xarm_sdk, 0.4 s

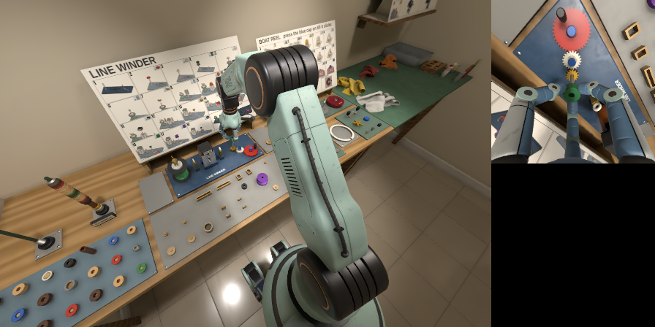R 559 -85 96, 0 0 -100, -38 93 0, 23, tips 0 -21 146, 15 8 146, -18 9 146. Base. Camera 37 171 669, 50 -32 -80, -53 -85 0
arm.set_servo_cartesian([559.1, -85.0, 96.1, 179.8, 0.1, -157.9])
arm.set_gripper_position(136)
arm.move_thumb(0.0, -20.8, 145.9)
arm.move_index(14.7, 8.4, 146.1)
arm.move_middle(-18.0, 9.3, 146.1)
base.move(0.0, 0.0, 0.0)

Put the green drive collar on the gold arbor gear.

arm.set_servo_cartesian([559.2, -85.1, 89.0, 179.8, 0.0, -157.9])
arm.set_gripper_position(49)
arm.move_thumb(0.0, -13.2, 142.8)
arm.move_index(4.9, 2.5, 141.2)
arm.move_middle(-8.6, 3.6, 141.9)
